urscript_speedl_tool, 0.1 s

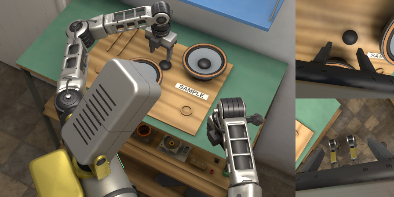R 184 1073 550, 0 100 0, 43 0 -90, 110. L 18 1194 1017, -1 100 0, 82 1 -57, 63. Base. Camera 1279, -2 83 56, 100 3 0

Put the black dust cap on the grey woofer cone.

speedl(in_tool([0.000, 0.000, 0.000, 0.00, 0.00, 0.00]), a=5) # right
rq_move(0) # right
speedl(in_tool([0.025, 0.045, 0.091, -0.07, -0.02, -0.27]), a=5) # left
rq_move(108) # left
set_base([0.000, 0.000, 0.00])
